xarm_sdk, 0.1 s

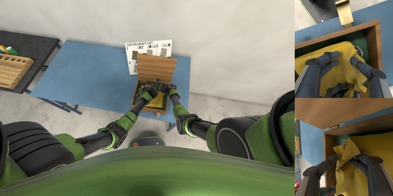R 585 -38 97, 39 55 -74, -10 -77 -62, 24, tips 0 -21 145, 12 20 146, -12 20 147. L 477 6 97, 0 0 -100, 59 81 0, 25, tips 0 23 145, 12 -18 146, -12 -19 146. Base. Head -4 66. Camera 93 -5 998, 40 -3 -91, -7 -100 0
right.set_servo_cartesian([585.5, -38.0, 97.4, -139.9, -14.2, -19.2])
right.set_gripper_position(163)
right.move_thumb(0.0, -21.5, 145.1)
right.move_index(11.5, 19.7, 146.4)
right.move_middle(-11.5, 19.9, 146.5)
left.set_servo_cartesian([476.8, 5.6, 96.8, -180.0, 0.0, 143.7])
left.set_gripper_position(166)
left.move_thumb(0.0, 23.1, 144.6)
left.move_index(11.5, -18.4, 146.0)
left.move_middle(-11.5, -18.8, 146.0)
base.move(0.0, 0.0, 0.0)
head.move(-3.9, 65.9)

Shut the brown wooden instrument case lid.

right.set_servo_cartesian([585.8, -34.4, 97.5, -139.9, -14.2, -19.2])
right.set_gripper_position(241)
right.move_thumb(0.0, -26.5, 145.1)
right.move_index(11.5, 26.3, 146.5)
right.move_middle(-11.5, 26.3, 146.9)
left.set_servo_cartesian([478.1, 9.1, 97.1, -180.0, 0.0, 143.7])
left.set_gripper_position(239)
left.move_thumb(0.0, 26.6, 145.3)
left.move_index(11.5, -26.1, 146.5)
left.move_middle(-11.5, -26.3, 146.3)
base.move(-0.2, -0.1, 0.0)
